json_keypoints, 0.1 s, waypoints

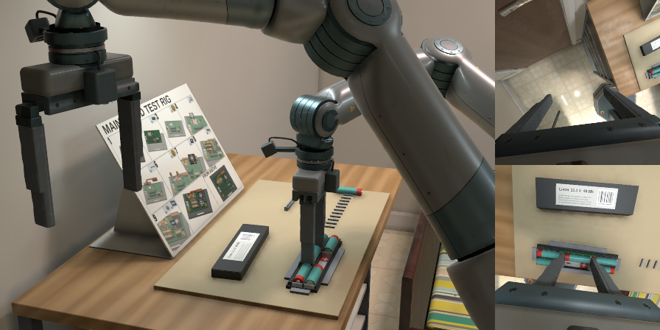R 546 -52 42, 0 0 -100, 28 -96 0, 64. L 559 458 307, 0 0 -100, 0 -100 0, 128. Base. Camera -47 962 599, 56 -76 -32, -81 -59 -1
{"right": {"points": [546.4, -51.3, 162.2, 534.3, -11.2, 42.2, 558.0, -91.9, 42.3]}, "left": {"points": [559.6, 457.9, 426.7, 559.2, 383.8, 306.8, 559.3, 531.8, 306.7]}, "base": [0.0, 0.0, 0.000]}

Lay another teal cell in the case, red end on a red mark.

{"right": {"points": [546.3, -52.0, 162.9, 533.8, -7.4, 42.9, 559.4, -96.8, 43.0]}, "left": {"points": [559.4, 457.1, 427.2, 559.1, 383.1, 307.2, 559.2, 531.1, 307.2]}, "base": [0.4, -0.5, 0.000]}
